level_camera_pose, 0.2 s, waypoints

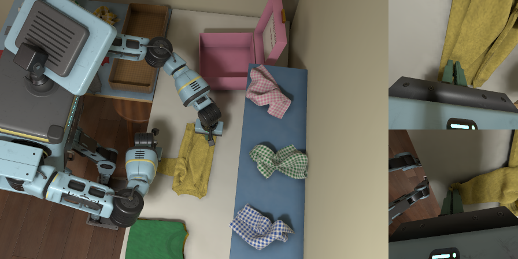R -197 1604 634, 0 100 1, 99 0 -14, 3. L 50 1589 740, 1 100 0, -99 1 15, 6. Base. Camera 2399, -1 90 44, 100 1 0
R451901409500600501599500486003 L513897435501600500401501515006 B500500500

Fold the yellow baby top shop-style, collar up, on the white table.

R451902408500600500599500486002 L513898437501600500401501515008
